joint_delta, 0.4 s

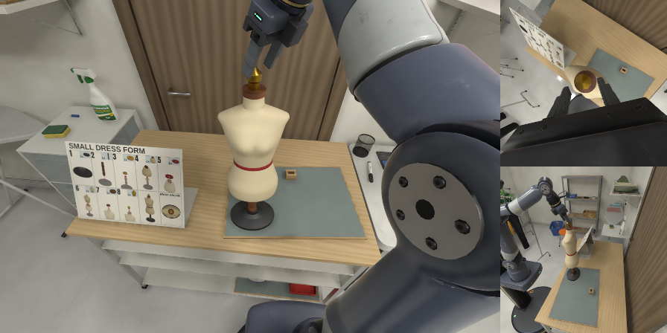R joints -17 14 47 14 98 151, 470 181 1380, 26 33 -91, 77 -64 -1, 53. Torso joints 529. Base. Head 5 46. Camera 21 161 1555, 69 6 -72, 9 -100 0

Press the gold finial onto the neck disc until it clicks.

R516444455512602513500 E500500
